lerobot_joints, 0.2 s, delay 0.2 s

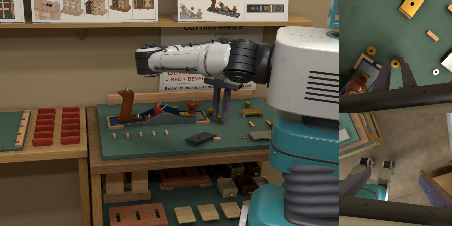R joints 122 55 -80 129 -51 105 -98, 269 -200 302, 0 0 -100, 0 -100 0, 128. L joints 54 69 -60 118 77 -92 27, 386 323 47, 0 0 -100, -31 -95 0, 22. Torso joints 360. Base. Camera -977 162 682, 88 23 -42, 27 -96 4
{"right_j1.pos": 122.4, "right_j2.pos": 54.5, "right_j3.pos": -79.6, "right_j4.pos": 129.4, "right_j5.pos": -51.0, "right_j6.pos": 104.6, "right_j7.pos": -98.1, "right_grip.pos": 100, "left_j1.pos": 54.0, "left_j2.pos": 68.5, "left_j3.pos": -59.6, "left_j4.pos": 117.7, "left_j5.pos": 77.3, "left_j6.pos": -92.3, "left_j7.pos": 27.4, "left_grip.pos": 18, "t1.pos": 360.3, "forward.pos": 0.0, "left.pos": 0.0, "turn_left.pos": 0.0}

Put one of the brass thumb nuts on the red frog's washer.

{"right_j1.pos": 122.4, "right_j2.pos": 54.5, "right_j3.pos": -79.5, "right_j4.pos": 129.4, "right_j5.pos": -51.0, "right_j6.pos": 104.6, "right_j7.pos": -98.1, "right_grip.pos": 100, "left_j1.pos": 55.8, "left_j2.pos": 68.7, "left_j3.pos": -58.4, "left_j4.pos": 118.2, "left_j5.pos": 79.2, "left_j6.pos": -94.8, "left_j7.pos": 27.7, "left_grip.pos": 0, "t1.pos": 360.3, "forward.pos": -0.2, "left.pos": -0.1, "turn_left.pos": 0.0}
